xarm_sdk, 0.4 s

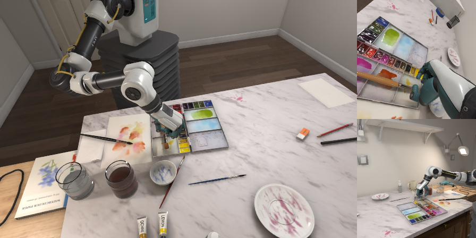R 451 -400 55, -14 -10 -99, 87 47 -16, 7, tips 18 30 107, 18 63 108, 7 43 74, -10 40 66, -21 39 60. Camera 747 -755 577, -41 58 -70, 84 54 -5
arm.set_servo_cartesian([451.5, -400.4, 55.5, -170.5, 1.1, 118.7])
arm.set_gripper_position(66)
arm.move_thumb(17.7, 30.5, 106.6)
arm.move_index(17.8, 62.8, 107.9)
arm.move_middle(6.6, 43.2, 74.1)
arm.move_ring(-9.8, 39.8, 65.9)
arm.move_little(-21.4, 38.7, 59.7)

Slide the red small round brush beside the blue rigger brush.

arm.set_servo_cartesian([517.8, -444.8, 54.7, -177.9, 0.5, 103.6])
arm.set_gripper_position(49)
arm.move_thumb(17.7, 31.8, 106.0)
arm.move_index(18.2, 61.1, 107.1)
arm.move_middle(6.2, 43.2, 74.5)
arm.move_ring(-9.8, 39.8, 65.8)
arm.move_little(-21.2, 38.7, 59.8)
